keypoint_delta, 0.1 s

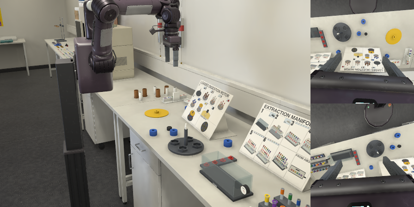R 69 275 1425, 0 100 0, -27 0 96, 110. L 96 231 1815, 0 100 0, -27 0 96, 110. Base. Camera 810, -1 32 95, 100 2 0

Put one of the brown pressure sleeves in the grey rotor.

R503501498500501501501500501 L504501498499500501498501501 B495535488
